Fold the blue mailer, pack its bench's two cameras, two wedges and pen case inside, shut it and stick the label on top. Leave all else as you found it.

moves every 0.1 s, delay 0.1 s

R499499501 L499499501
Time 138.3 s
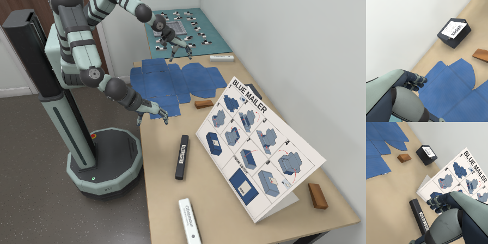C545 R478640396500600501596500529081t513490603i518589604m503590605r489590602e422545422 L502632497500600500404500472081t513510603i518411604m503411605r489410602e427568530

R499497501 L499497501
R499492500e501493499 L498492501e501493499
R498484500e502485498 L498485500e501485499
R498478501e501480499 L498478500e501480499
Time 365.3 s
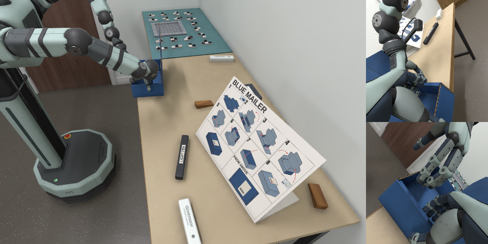C545 R463657479499600508478492597042t512512604i517567605m503567605r490567602e415579430 L435650488497599488420505559081t513511603i517411604m504411605r490410602e389552549

R496473490497510499500t500491500i500509500m500509500r500509500 L468505532499504489500
R497483482499513500500e493473485 L472509528499504489500
R497490478501515500500 L476516523499504491500
R497492477502516500500 L486527514500503495500
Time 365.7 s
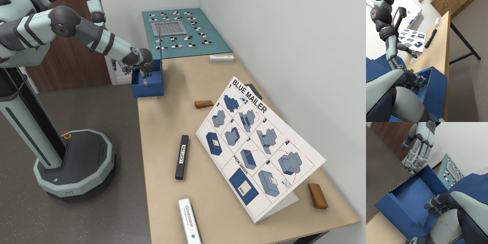C545 R461646473500600505497495600061t512503604i517576605m503576605r490576602e411560425 L421654502514598486426520564081t513511603i517411604m504411605r490410602e384556568

R497492477501516500500 L495537506
R497492477501517500500 L499540501
R497492479501516500500 L501538500
R497495487501509500500 L507523501
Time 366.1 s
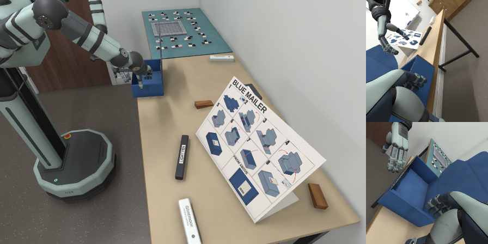C545 R460644464501600506519493598062t512502604i517577605m503576605r490577602e408553420 L421668504515598486427521565081t513511603i517411604m504411605r490410602e388568569

L514507502
L517501502
L518500502
L518500502e501504499
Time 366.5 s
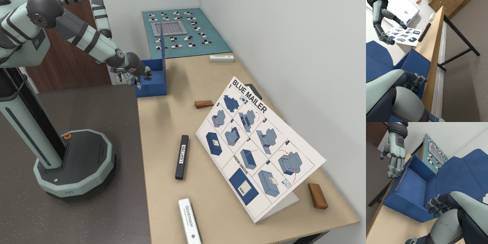C545 R460643462502600507524493597062t512502604i517577605m503576605r490577602e406551417 L427673504515598486427521565081t513511603i517411604m504411605r490410602e390574567

L514497501t500498500i500501500m500502500r500502500e500502500
R500499503499499500500 L497483497500497500500t500495501i500505501m500506500r500505500e498488499
R503500506499497500500 L483467493500495499500t500492501i500507501m500509500r500508500e494472501
R504501507499496500500 L486456495t500492501i500507501m500506500r500510500e489464503
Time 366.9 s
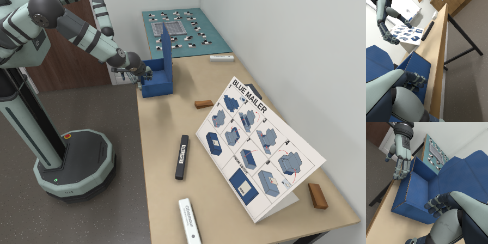C545 R461643463501600506523494597062t512502604i517577605m503576605r490577602e406551418 L430668504516598486425521563080t513507604i517414605m504414605r490414602e389572567

R503501507499496500500 L499454502500500500500t500493500i500505500m500505500r500505500
R504501507498496500500 L510463513501504502500t500495500i500505500m500505500r500505500
R505502506498496500500 L516477525503509503500t500499500i501500500m500501500
R504502507499496500500 L522488535504513503500t500492500i500504500m500503500
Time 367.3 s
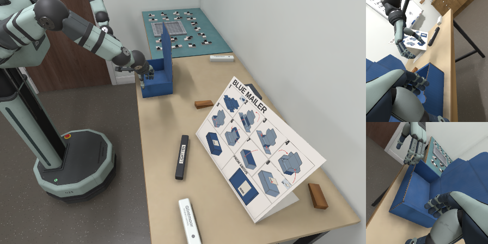C545 R463644465501600504517496599062t512502604i517577605m503576605r490577602e408554421 L430651507514598487427519566065t513499604i517422605m504422605r490422602e383556569

R504501507499496500500 L526493541504514503500t500499500i500502500
R504501507499496500500 L527495542505515503500i500502500m500502500
R503501506499496500500 L527495543505516503500
R503501506498496500500 L526496542505516504500
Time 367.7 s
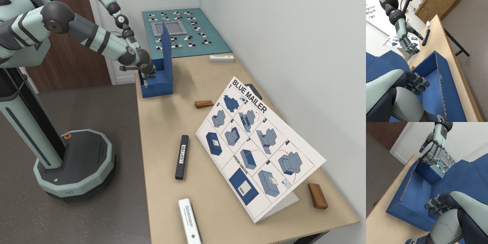C545 R465645469500600503510497599062t512502604i517577605m503576605r490577602e410557423 L442648525508599492443511581061t513497604i518424605m504423605r490423602e380554573

R504501506498496500500 L526496542505515504500
R504501507499496500500 L527496542505515503500
R503501506499496500500 L524496539505514503500
R501500503 L514497524503509502500
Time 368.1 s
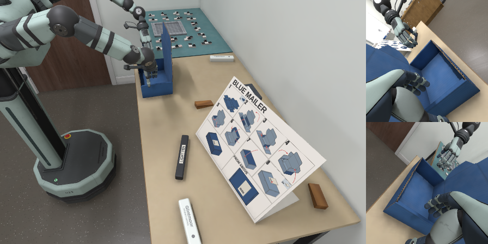C545 R468646471500600500504500600062t512502604i517577605m503576605r490577602e412561426 L454647544501600498463502593062t513498604i518423605m504423605r490423602e384562572

hold
R498499499
hold
hold
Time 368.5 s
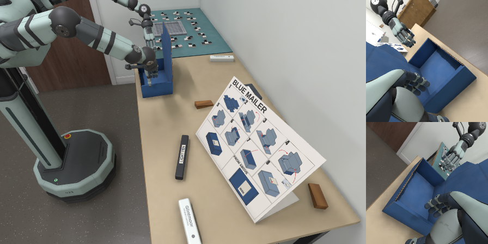C545 R468646472500600500503500600062t512502604i517577605m503576605r490577602e412562427 L457646548500600500468500595062t513498604i518423605m504423605r490423602e386567571

hold
hold
R499500500 L499500499
hold
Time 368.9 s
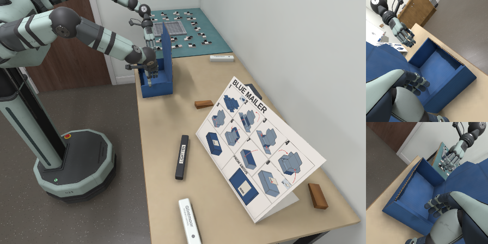C545 R468646472500600500503500600062t512502604i517577605m503576605r490577602e412563427 L457646548500600500468500595062t513498604i518423605m504423605r490423602e386567571

R499499499 L499499499
hold
hold
R505513499500494500500 L493512495500496500500
R510525498500490500500 L489524491500492500500
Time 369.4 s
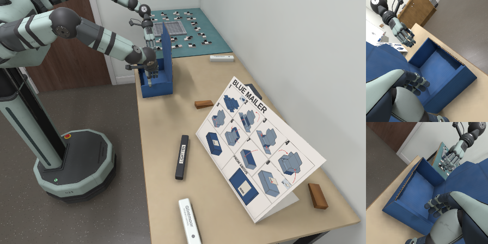C545 R469646472500600500502500600062t512502604i517577605m503576605r490577602e412563427 L457647547500600500467500594062t513498604i518423605m504423605r490423602e386567571

R507523498 L492522493
R501514499501498500500 L496513497
R497509500 L498509499
R496510499 L498508500
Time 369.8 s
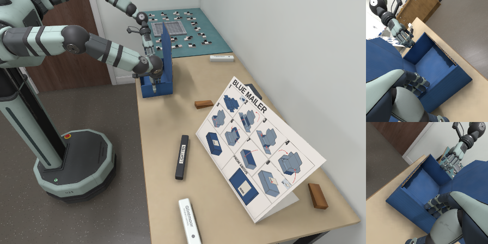C545 R472655471500600501494499600061t512502604i517577605m503576604r490577602e415576428 L454655545500600500461500592062t513498604i518423605m504423605r490423602e386568571

R497510499
R497510499498500501500i501500500m500502501 L499505501501499501500
Rm501502502
Rm501503502
